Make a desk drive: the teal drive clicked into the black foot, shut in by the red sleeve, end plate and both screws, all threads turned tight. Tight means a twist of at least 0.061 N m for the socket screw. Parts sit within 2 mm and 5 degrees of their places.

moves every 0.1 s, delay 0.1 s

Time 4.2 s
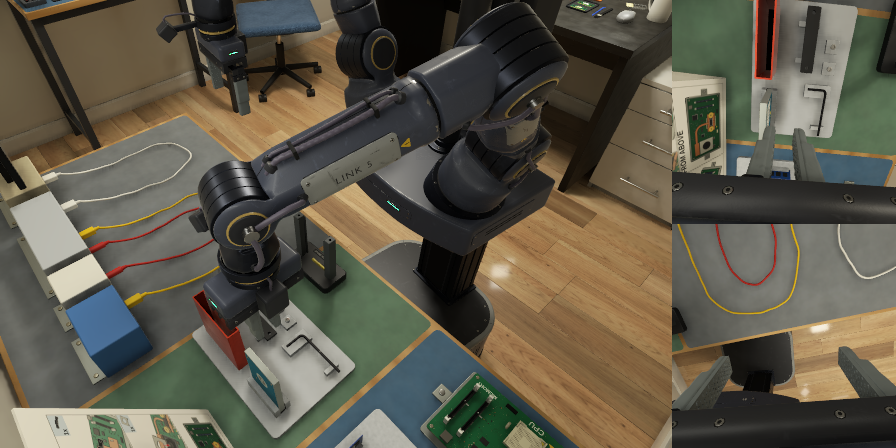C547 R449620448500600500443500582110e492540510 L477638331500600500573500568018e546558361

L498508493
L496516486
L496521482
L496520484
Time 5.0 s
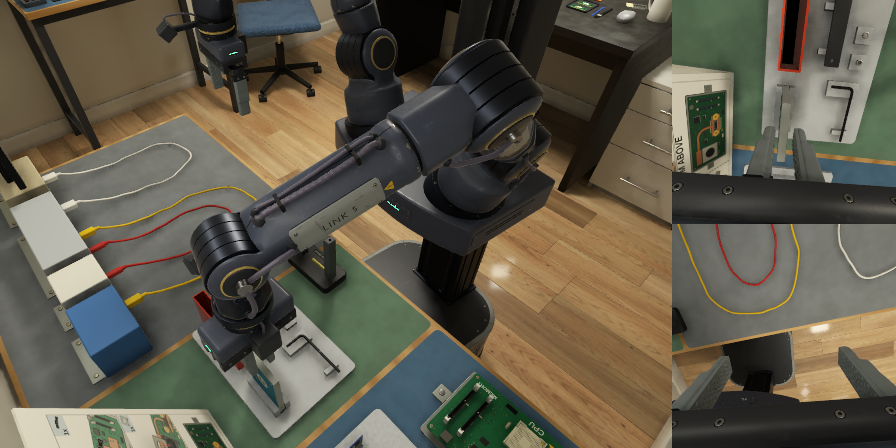C547 R449620448500600500443500582110e492540510 L474650323500600500572500569018e541565357

L501512501
L501511501
L500506500
hold
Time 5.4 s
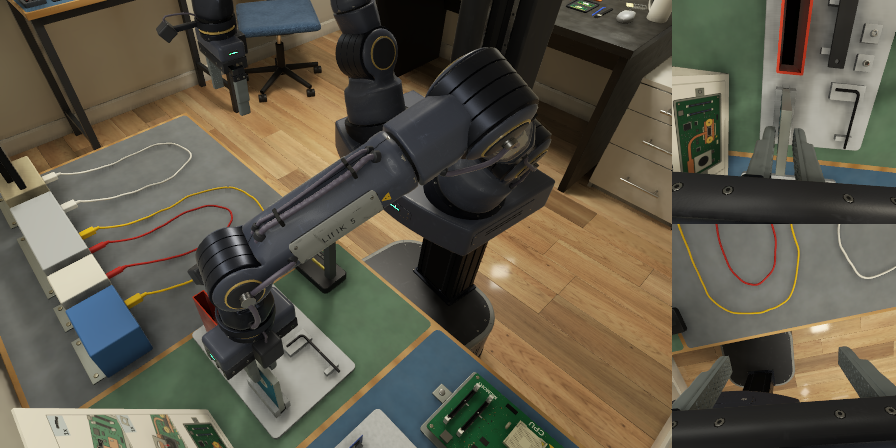C547 R449620448500600500443500582110e492540510 L474655323500600500572500569018e540567356

hold
L501499501500500500482
hold
hold
hold
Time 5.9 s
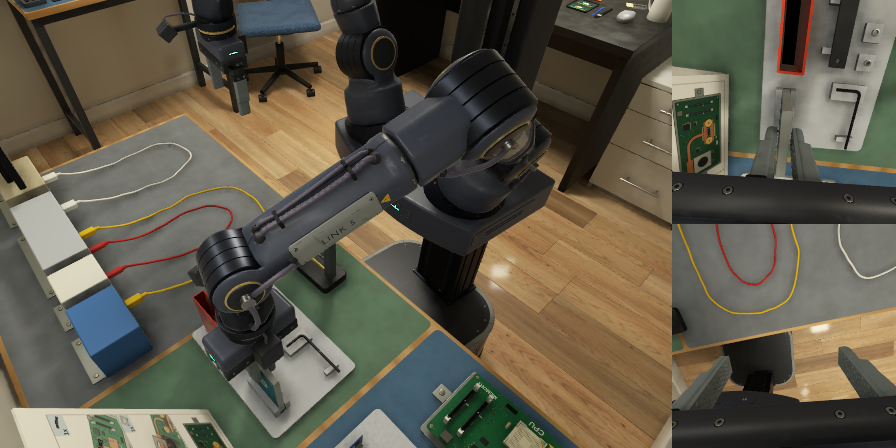C547 R449620448500600500443500582110e492540510 L474655323500600500572500569009e540567355

hold
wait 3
L501484501
L501466501
L500448501
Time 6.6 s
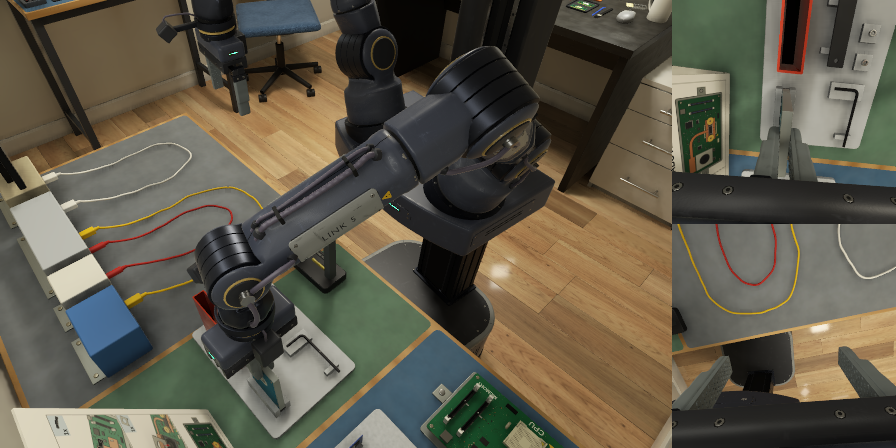C547 R449620448500600500443500582110e492540510 L474651323500600500572500569009e540566356

L501440502
L503438507
L505441517501500500500
L510462536502500501500
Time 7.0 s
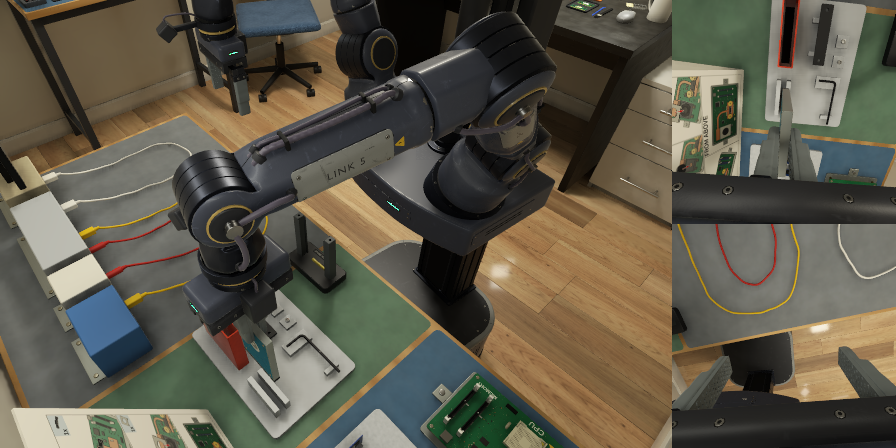C547 R449620448500600500443500582110e492540510 L475627325500600500572500569009e544560360

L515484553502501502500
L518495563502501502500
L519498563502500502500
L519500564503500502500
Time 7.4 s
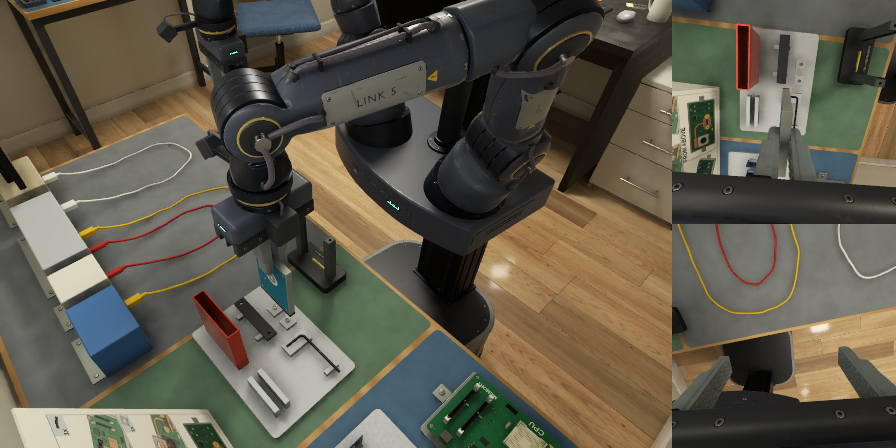C547 R449620448500600500443500582110e492540510 L481620347497600502573500568009e554549368

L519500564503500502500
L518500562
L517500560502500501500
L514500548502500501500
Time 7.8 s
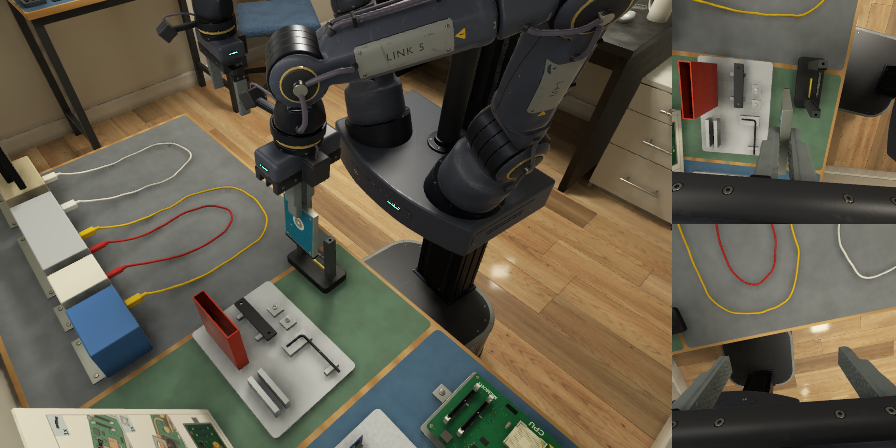C547 R449620448500600500443500582110e491540510 L488620373495600505573500569006e566542377

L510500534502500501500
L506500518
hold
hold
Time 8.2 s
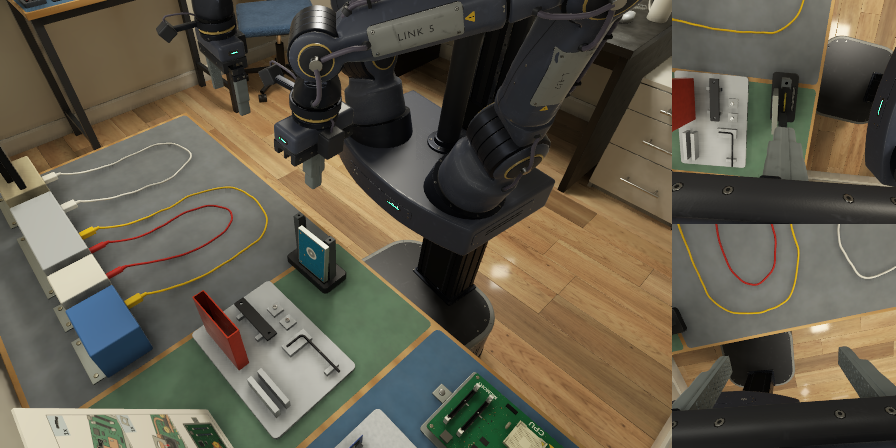C547 R449620448500600500443500582110e491540510 L492621385493600507573500569000e571540380

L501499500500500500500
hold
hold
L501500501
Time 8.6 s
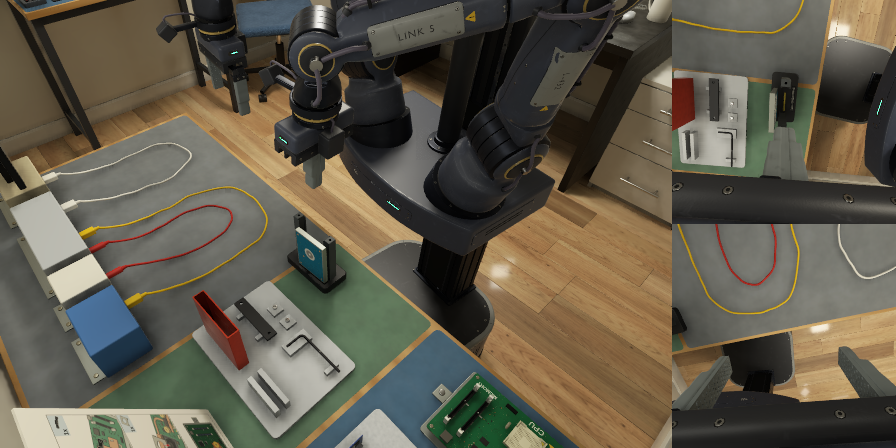C547 R449620448500600500443500582110e491540510 L492620385494600507573500569000e571540380

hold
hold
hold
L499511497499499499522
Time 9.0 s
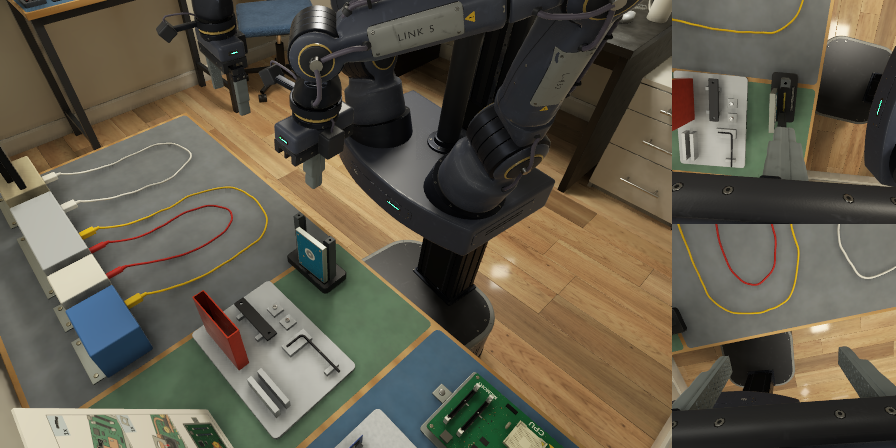C547 R449620448500600500443500582110e491540510 L492621385494600507573500569000e571540380

L497524494499499497500
L495538490499498495500
L494543489498498494500
L495538491498498495500
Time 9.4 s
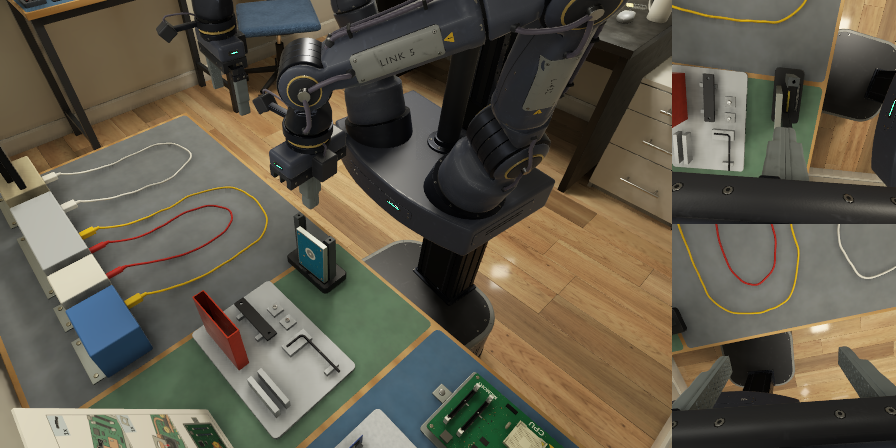C547 R449620448500600500443500582110e491540510 L490632382499600505571497570006e565542378

L497526494498499497500
L499512497
hold
L501500500
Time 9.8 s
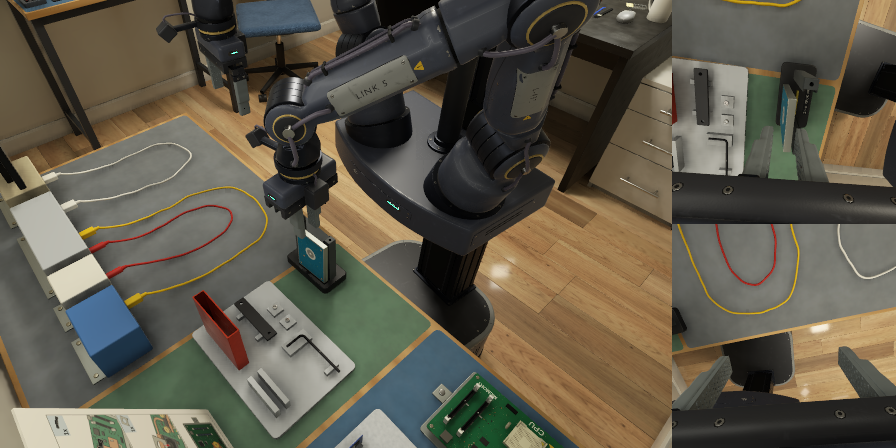C547 R449620448500600500443500582110e492540510 L488642380503600503570496571022e556545375

hold
hold
L501499501
hold
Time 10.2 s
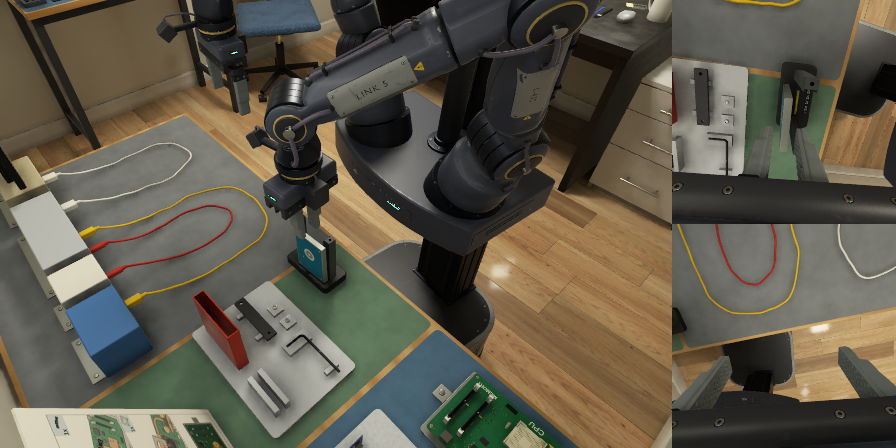C547 R449620448500600500443500582110e492540510 L488642380503600503570496571022e555545375

L502503501
L503512502499500500500
L503517502
L502517501499501500500
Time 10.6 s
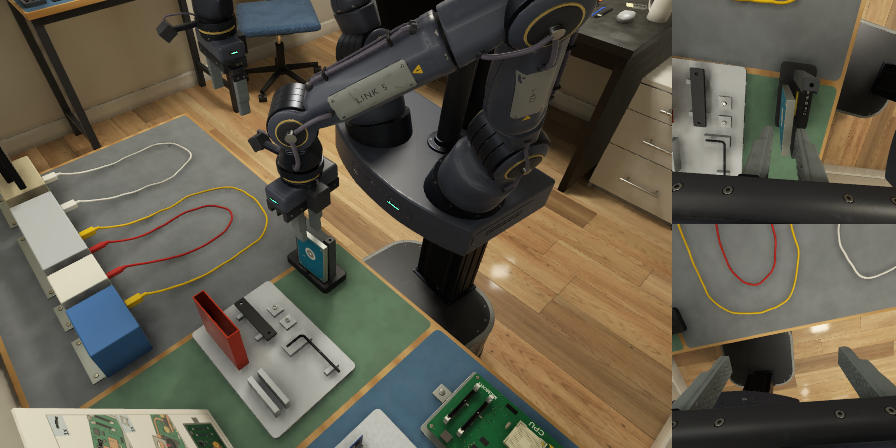C547 R449620448500600500443500582110e491540510 L489645380503600502570496571022e555545375

L501515501
L501515501
L501511500
L501506500
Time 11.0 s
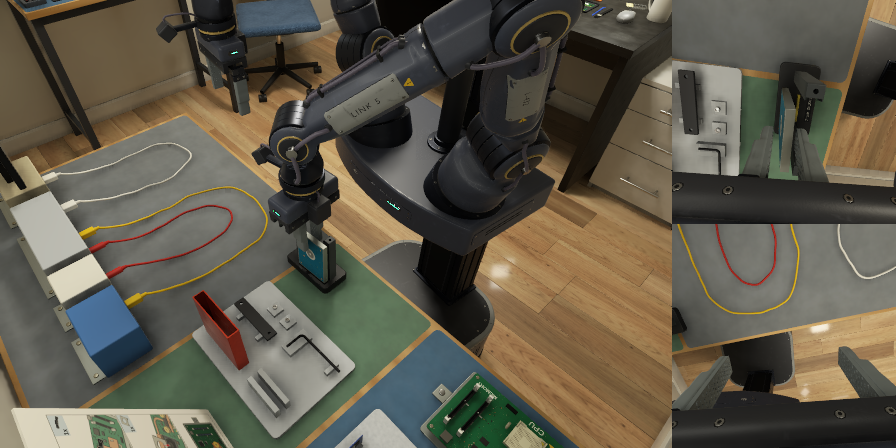C547 R449620448500600500443500582110e491540510 L489652380503600502571497571022e551547374

hold
hold
L501499501500500500478
hold
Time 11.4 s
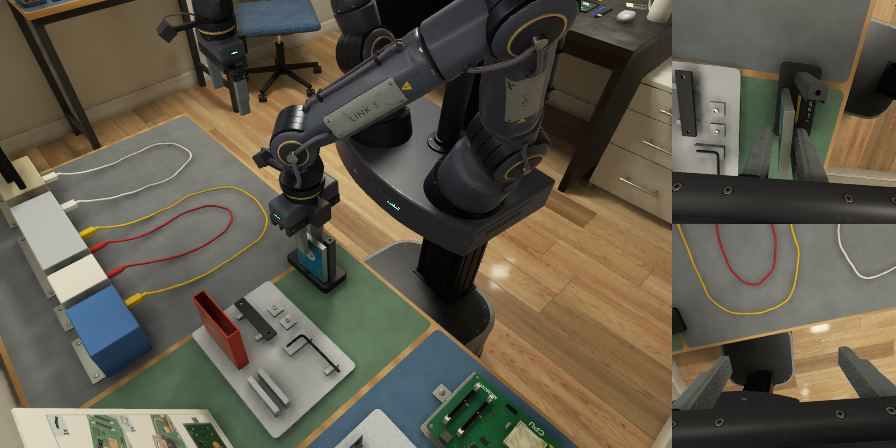C547 R449620448500600500443500582110e492540510 L489653380503600502571497571022e550547374

L501499500
L501499500
hold
hold
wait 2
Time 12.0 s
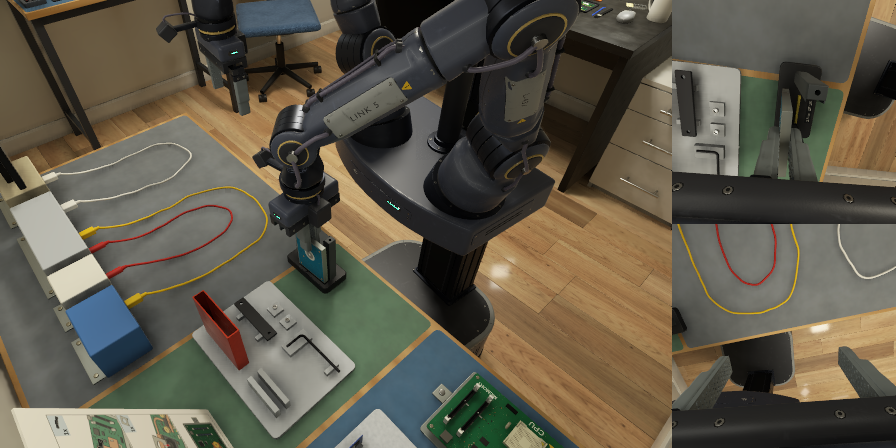C547 R449620448500600500443500582110e491540510 L489653380503600502571496571009e550547374

L501484500
L501467500499500501500
L500455500499500502500
L500451501
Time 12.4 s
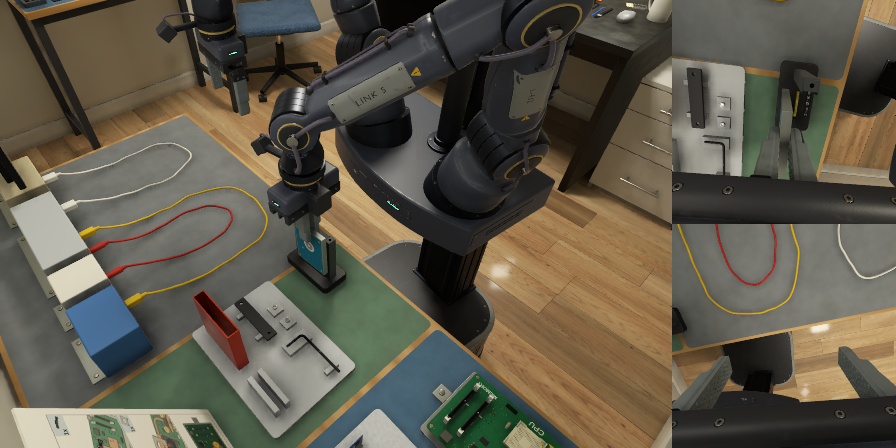C547 R449620448500600500443500582110e492540510 L489644380502600501571498571009e554546375

L501448501500500501500
L502451503500500502500
L506465510503501505500
L509480516507502507500
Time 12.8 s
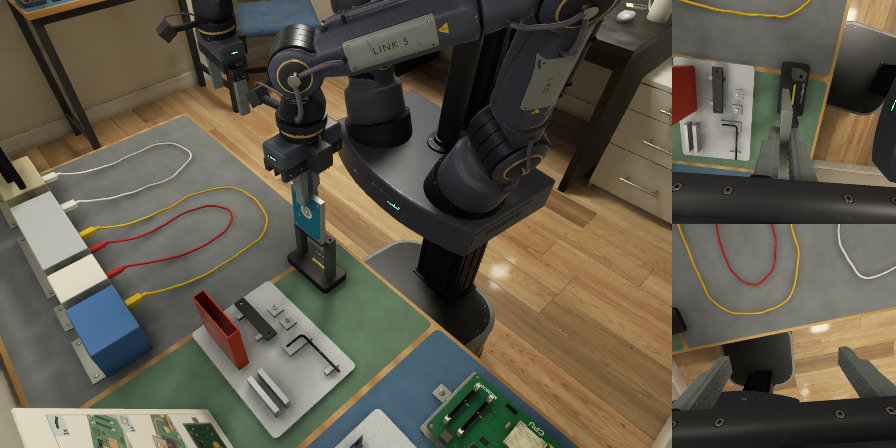C547 R449620448500600500443500582110e491540510 L489624381499600501571500571009e564542379

L508492512505501505500
L503497504502500503500
hold
L501500500
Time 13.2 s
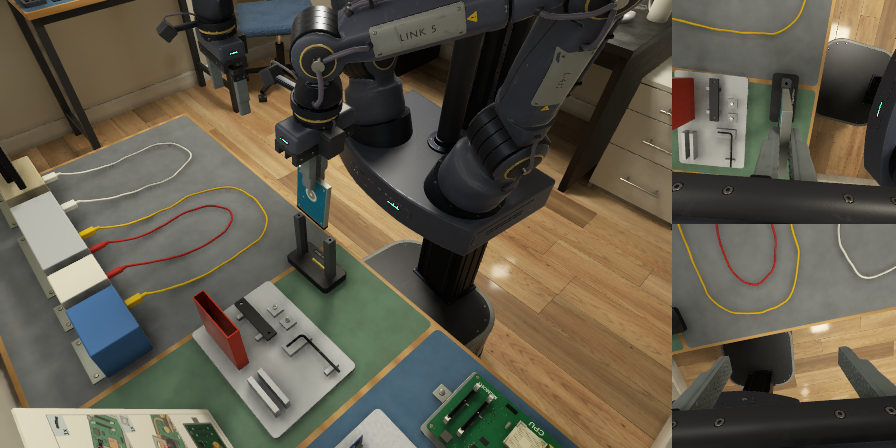C547 R449620448500600500443500582110e491540510 L492621385493599507572500570009e571540380

L501501501
L501508501
L501515501
L501514500
